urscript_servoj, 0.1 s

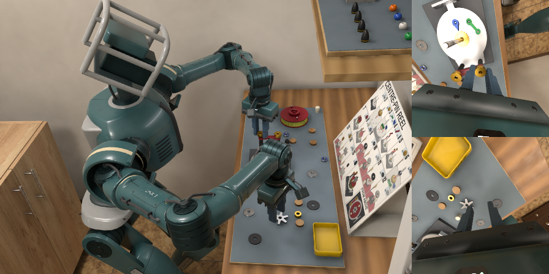R joints 109 43 -106 106 -78 84 -89, 445 -177 104, 0 0 -100, -51 -86 0, 33. L joints 87 45 -75 117 94 -102 -48, 393 164 117, -1 0 -100, -87 49 0, 24. Torso joints 293. Base. Camera 452 -965 976, -17 78 -60, 99 13 -11
servoj([1.8951, 0.7510, -1.8433, 1.8455, -1.3595, 1.4606, -1.5602]) # right
rq_move(179) # right
servoj([1.5166, 0.7914, -1.3163, 2.0364, 1.6415, -1.7793, -0.8310]) # left
rq_move(200) # left
set_torso([0.293])
set_base([0.000, 0.000, 0.0000])

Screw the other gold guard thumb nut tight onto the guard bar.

servoj([1.4980, 0.7888, -1.2960, 2.0392, 1.6302, -1.7911, -1.3049]) # left
rq_move(222) # left
